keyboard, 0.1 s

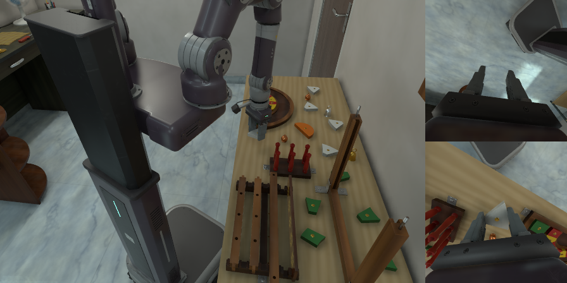R 139 677 841, 0 100 0, -48 0 88, 48. L -431 593 1065, 0 100 0, 5 0 -100, 47. Base. Camera 745, -3 65 76, 100 4 0

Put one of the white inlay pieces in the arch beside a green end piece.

R> d3 r5 w7 q8 x5
